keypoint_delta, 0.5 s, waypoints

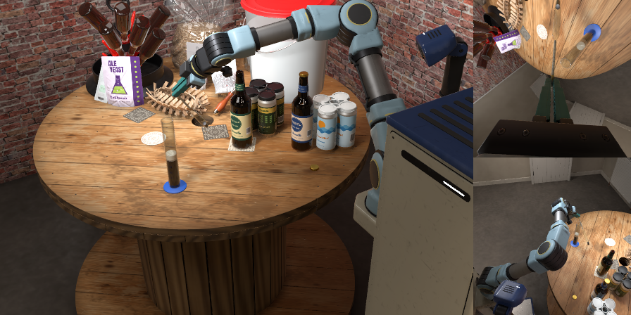R -204 780 1509, -56 70 44, 1 53 -85, 5. Camera 1136, -2 56 83, 100 4 0

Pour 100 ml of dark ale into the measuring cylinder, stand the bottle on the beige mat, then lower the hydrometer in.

R490421513490497492479483497
